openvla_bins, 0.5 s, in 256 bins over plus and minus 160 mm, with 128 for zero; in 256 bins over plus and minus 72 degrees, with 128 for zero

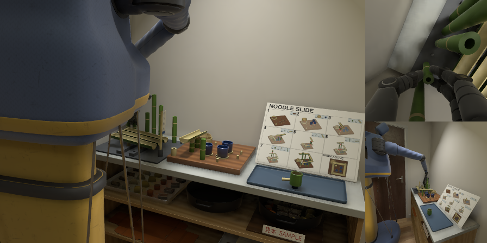R -270 -5 1807, -9 97 20, 0 20 -98, 10, tips 0 -16 175, 15 16 177, -15 16 177. Base. Camera 1341, 3 -97 -24

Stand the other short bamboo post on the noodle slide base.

129 110 124 128 128 128 0 128 124 130 128 131 129 128 132 129 128 128 128
